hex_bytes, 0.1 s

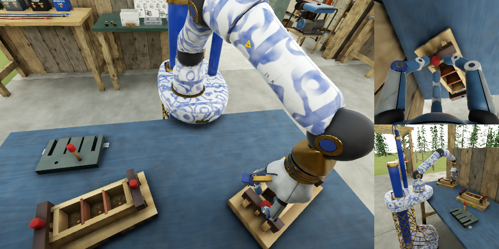R 220 422 155, -1 100 0, 46 0 89, 35, tips 0 -25 146, 22 12 146, -22 13 146. Base. Camera 570, 3 72 69, 100 -4 0

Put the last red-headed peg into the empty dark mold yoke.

8F27C67AF8008018BCC278008008007EF7FC8008107FD800800800800
